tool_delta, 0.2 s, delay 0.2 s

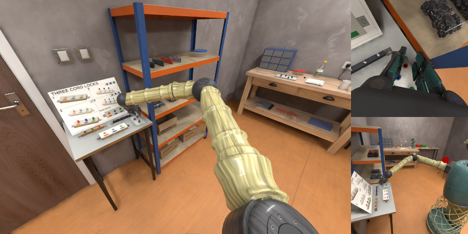R -296 549 862, 6 78 63, 100 0 -9, 26. Camera 605, 0 57 82, 100 0 0

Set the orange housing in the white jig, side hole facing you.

R496498508
